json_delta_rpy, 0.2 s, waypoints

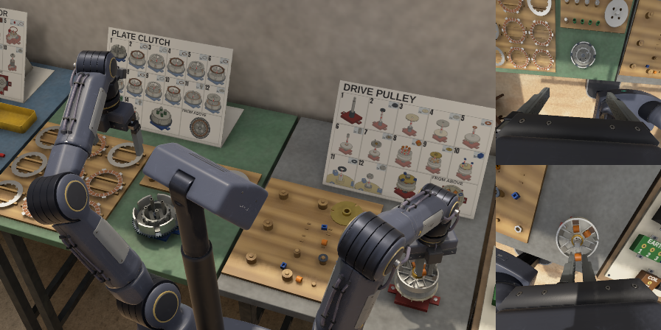R 363 -341 141, 0 0 -100, 48 -88 0, 12. L 322 391 357, 0 0 -100, 0 -100 0, 110. Base. Camera -654 -397 1432, 65 30 -70, 37 -93 -6

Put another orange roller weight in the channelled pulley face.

{"right": {"position": {"x": 0.3, "y": -1.7, "z": -17.5}, "grip": 0.00}, "base": {"forward": 0.0, "left": 0.1, "turn_left": 0.0}}
